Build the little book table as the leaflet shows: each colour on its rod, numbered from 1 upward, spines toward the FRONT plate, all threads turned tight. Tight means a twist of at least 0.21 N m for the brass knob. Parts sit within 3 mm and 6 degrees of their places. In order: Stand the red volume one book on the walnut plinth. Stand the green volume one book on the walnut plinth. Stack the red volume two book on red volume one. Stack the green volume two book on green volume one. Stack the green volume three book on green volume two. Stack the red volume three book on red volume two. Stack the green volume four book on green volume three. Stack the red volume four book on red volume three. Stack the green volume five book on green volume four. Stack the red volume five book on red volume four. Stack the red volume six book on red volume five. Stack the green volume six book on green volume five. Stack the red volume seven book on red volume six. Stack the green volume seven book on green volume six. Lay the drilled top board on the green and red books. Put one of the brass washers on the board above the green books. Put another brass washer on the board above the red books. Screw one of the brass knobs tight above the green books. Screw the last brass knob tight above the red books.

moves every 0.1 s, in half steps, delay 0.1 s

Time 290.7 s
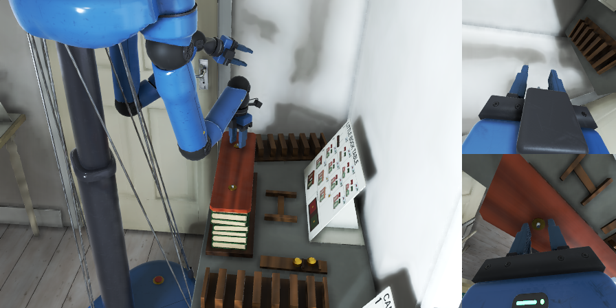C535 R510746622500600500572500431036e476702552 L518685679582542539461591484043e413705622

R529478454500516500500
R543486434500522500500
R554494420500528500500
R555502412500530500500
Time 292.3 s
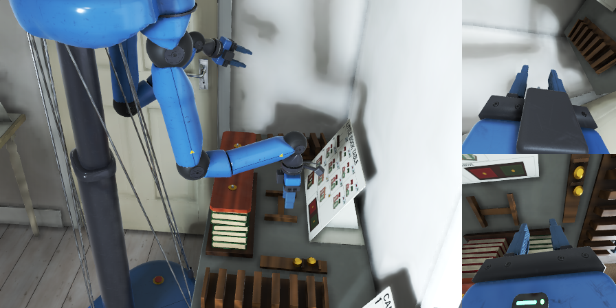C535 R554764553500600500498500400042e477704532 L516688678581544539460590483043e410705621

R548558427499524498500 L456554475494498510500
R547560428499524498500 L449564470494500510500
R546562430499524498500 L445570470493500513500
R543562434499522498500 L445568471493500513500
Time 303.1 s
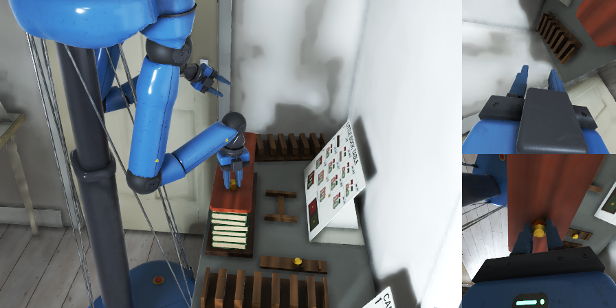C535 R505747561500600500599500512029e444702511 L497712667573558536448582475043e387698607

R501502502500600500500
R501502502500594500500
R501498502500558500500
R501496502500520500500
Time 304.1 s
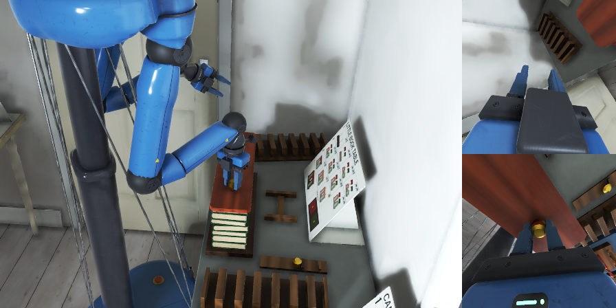C535 R505747561500600500582500442029e444702511 L497712667573558536448582475043e387698607

hold
hold
hold
hold
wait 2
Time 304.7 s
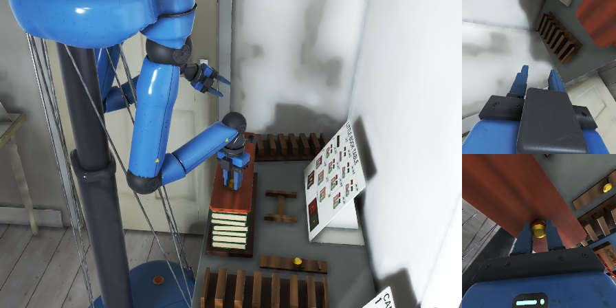C535 R505747561500600500582500442037e444702512 L497713667573558536448582475043e387698607

R500500500500492500500
R499500498500454500500
R497500499500414500500
R497500499500398500500
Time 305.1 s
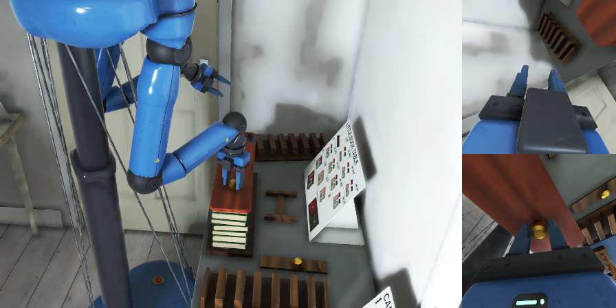C535 R505747562500600500593500464038e444702511 L497713667573558536448581475043e387698607

R499500498500394500500
R500500500500392500500
R500500500500394500500
R500500500500394500500
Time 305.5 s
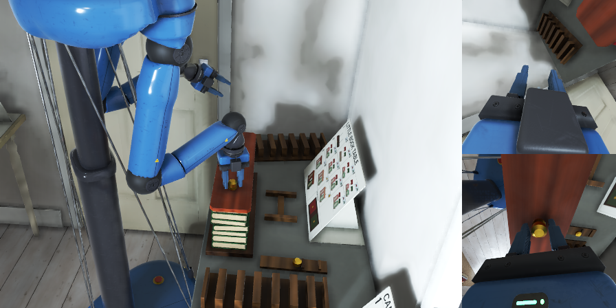C535 R505747561500600500590500543038e444701511 L497713667573558536448582475043e387698607

R500500500500394500500
R500498500500394500500
R500498500498394501500
R500500500498394501500
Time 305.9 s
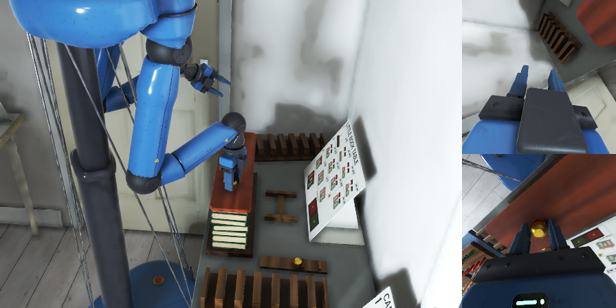C535 R505747561500600500530500595038e444702511 L497713667573558536448582475043e387698607

R500500500500394500500
R500500500500394500500
R500500500500394500500
R500500500500394500500
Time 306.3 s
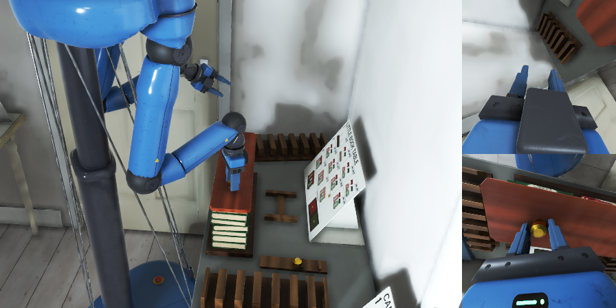C535 R505747561500600500442500582038e444701511 L497713667573558536448581475043e387698607

R500500500500394500500
R500500500500394500500
R500500500500394500500
R500498500500394500500
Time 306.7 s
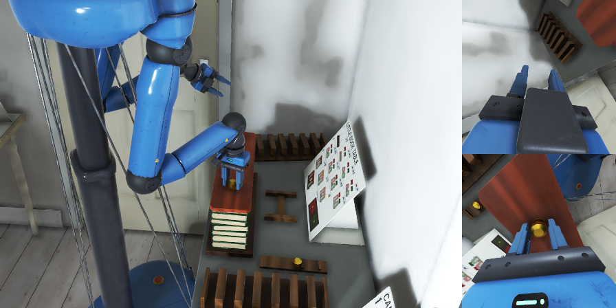C535 R505747561500600501403500524038e444701511 L497713667573558536448581475043e387698607

R500498500500394500500
R500500500500394500500
R500500500500392500500
R500500500499394498500
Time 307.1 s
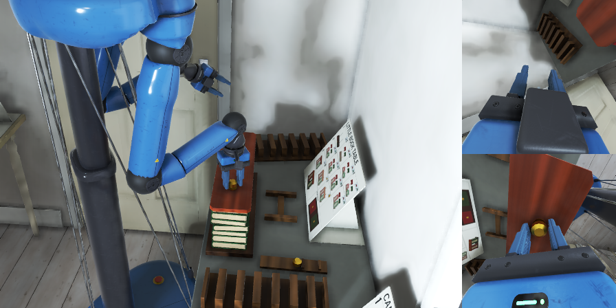C535 R505747561500600500416500445038e444702512 L497713667573558536448581475043e387698607

R500500500499394498500
R500500500500394500500
R500498500500394500500
R500498500500394500500
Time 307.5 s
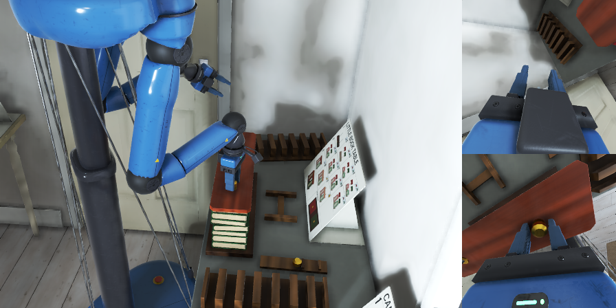C535 R505747561500600500483500401038e444702511 L497713667573558536448581475043e387698607

R499500498500402500500
R500500500500440500500
R500500500500480500500
hold
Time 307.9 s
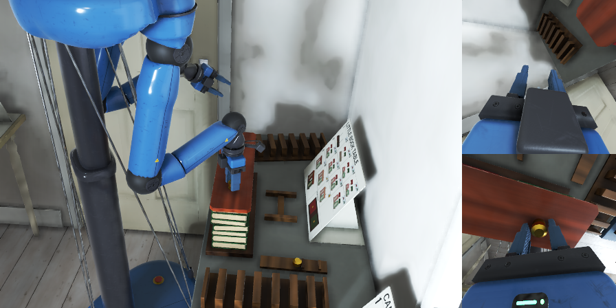C535 R505747561500600500539500408038e444702511 L497713667573558536448581475043e387698607

R500500500500500500492
hold
hold
hold
R500500500500500500492
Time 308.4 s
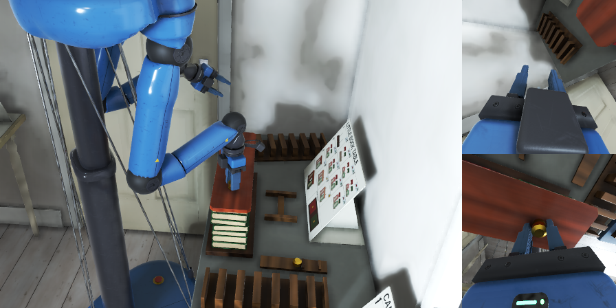C535 R505747561500600500540500408030e444702511 L497713667573558536448581475043e387698607

hold
R498500501500508500500
R498500501500542500492
R498500501500580500500
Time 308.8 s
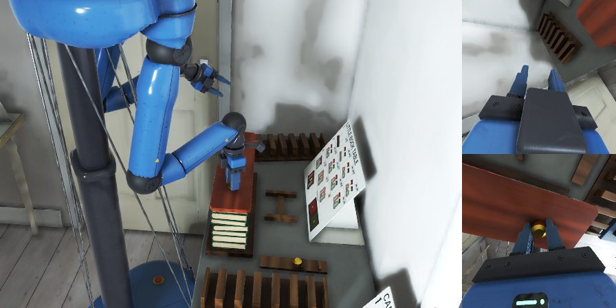C535 R505747561500600500518500402029e444702511 L497713667573558536448581475043e387698607

R498500501500596500500
R498500501500598500500
R498500501500600500500
R498500501500602500500
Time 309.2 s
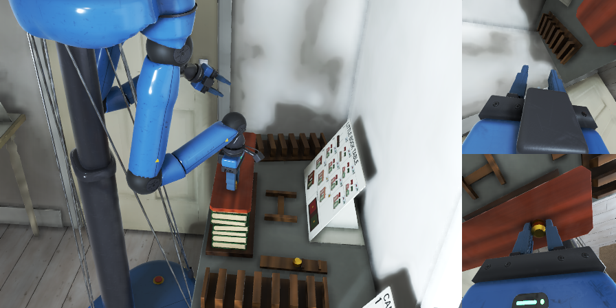C535 R505747561500600500454500411029e444702511 L497713667573558536448581475043e387698607

R499500503500600500500
R499500503500600500500
R499500503500600500500
R499500503500600500500
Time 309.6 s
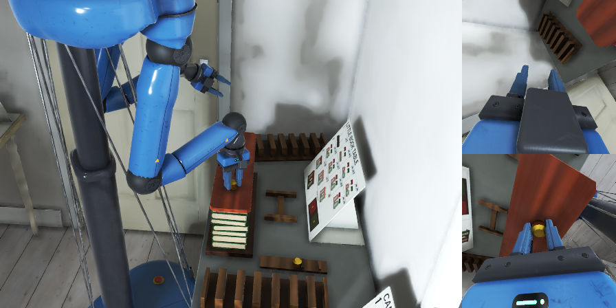C535 R505747561500600500405500468029e444702511 L497712667573558536448582475043e387698607

R499500503500600500500
R499500503500600500500
R501500502500600500500
R501500502500600500500
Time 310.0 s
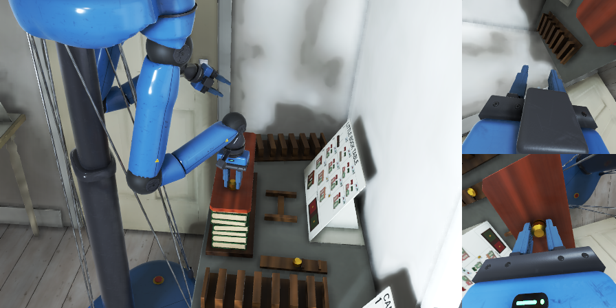C535 R505747561500600500410500543029e444702511 L497712667573558536448582475043e387698607

R501500502500600500500
R501500502500600500500
R501500502500600500500
R501500502500600500500
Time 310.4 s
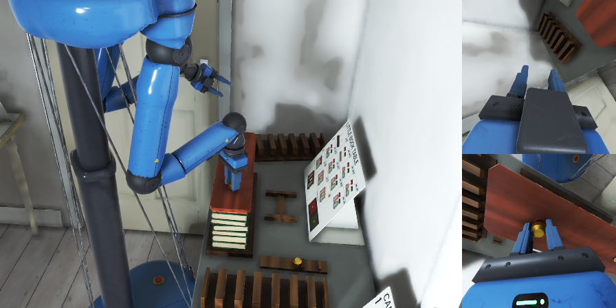C535 R505747561500600500465500594029e444702511 L497712667573558536448582475043e387698607

R501500502500600500500
R501500502500598500500
R501500502500598500500
R501500502500600500500
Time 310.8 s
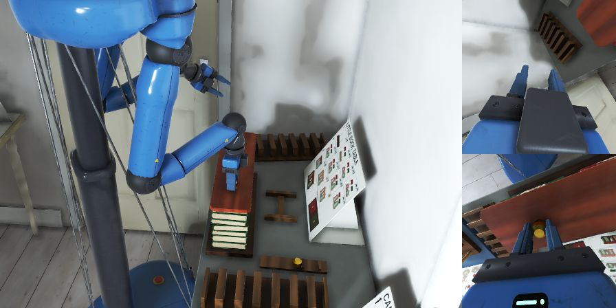C535 R505747561500600500539500592029e444701511 L497712667573558536448582475043e387698607

R501500502500600500500
R500500500500598500500
R500500500500598500500
R500500500500600500500
